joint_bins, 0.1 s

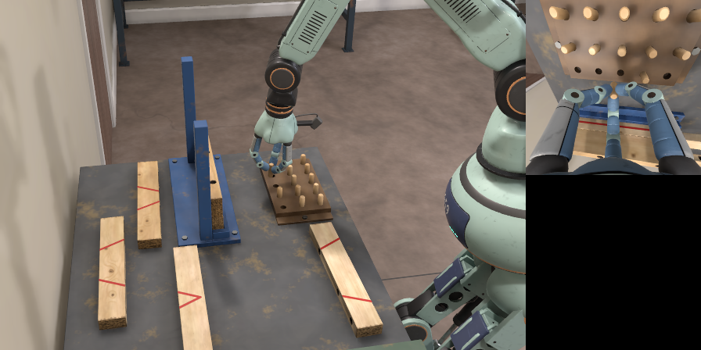R joints 15 33 112 -7 21 -79, 440 -146 72, 8 -10 -99, 33 94 -7, 7, tips 0 -11 146, 10 6 145, -10 6 145. Torso joints 270. Base. Camera 488 1095 876, -2 -83 -56, -100 2 1

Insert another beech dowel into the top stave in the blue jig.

130 128 116 129 136 119 0 128 128 128 128 128 128 128 128 128 128 128 128 128
